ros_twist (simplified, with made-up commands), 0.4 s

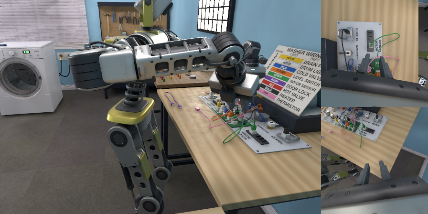R 415 -320 275, 25 52 -81, 90 -44 0, 28. L 502 88 183, 9 -40 -91, -98 -22 0, 28. Base. Camera 351 -936 515, -24 89 -39, 97 26 0

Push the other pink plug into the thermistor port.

right_twist: {linear: {x: 0.000, y: 0.000, z: 0.000}, angular: {x: 0.00, y: 0.00, z: 0.00}}
right_gripper: {position: 0.028}
left_twist: {linear: {x: -0.033, y: 0.020, z: 0.002}, angular: {x: 0.38, y: 0.19, z: -0.04}}
left_gripper: {position: 0.028}
cmd_vel: {linear: {x: 0.000, y: 0.000}, angular: {z: 0.000}}
